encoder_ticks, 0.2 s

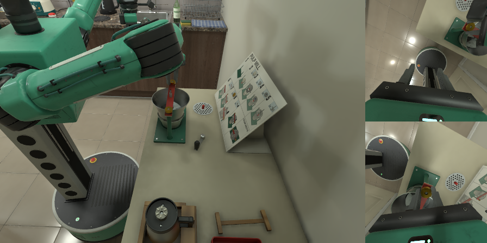R joints 112 8 -105 97 -69 76 -31, 508 73 179, 0 1 -100, 91 41 0, 27. L joints 149 51 -116 133 -49 84 78, 349 204 311, -1 -1 -100, 11 -99 1, 60. Torso joints 584. Base. Camera 449 -674 624, 11 72 -68, 99 -13 2
3323,2141,851,3149,1261,2913,1696,27,3743,2625,724,3566,1488,2999,2936,60,584,0,0,2048

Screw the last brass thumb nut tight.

3358,2133,815,3152,1295,2888,2001,0,3744,2624,726,3566,1490,2999,2937,60,584,0,0,2048
